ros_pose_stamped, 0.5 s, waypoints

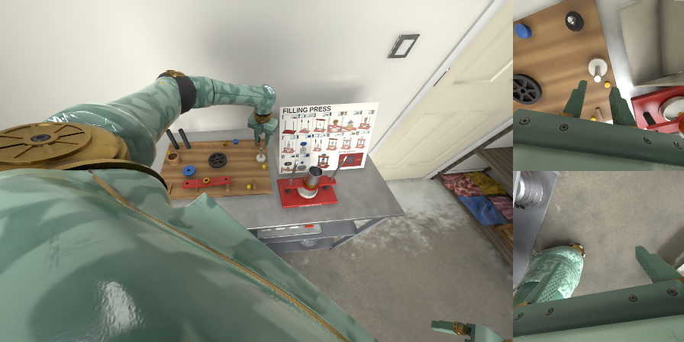R 351 -448 844, 0 0 -100, 0 -100 0, 110. L 523 379 939, 0 0 -100, 22 -97 0, 36. Base. Head 40 55. Camera 88 47 1482, 44 37 -82, 64 -77 0
right_pose: {position: {x: 0.3510, y: -0.4484, z: 0.8436}, orientation: {x: -1.000, y: 0.000, z: 0.000, w: 0.000}}
right_gripper: {position: 0.1100}
left_pose: {position: {x: 0.5230, y: 0.3789, z: 0.9395}, orientation: {x: 0.994, y: 0.112, z: -0.003, w: 0.001}}
left_gripper: {position: 0.0362}
base: {forward: 0.0000, left: 0.0000, turn_left: 0.000}
head: {pan: 0.695, tilt: 0.954}

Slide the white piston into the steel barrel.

right_pose: {position: {x: 0.3509, y: -0.4487, z: 0.8435}, orientation: {x: -1.000, y: 0.000, z: 0.000, w: 0.000}}
left_pose: {position: {x: 0.5243, y: 0.3809, z: 0.8797}, orientation: {x: 0.994, y: 0.112, z: 0.007, w: -0.001}}
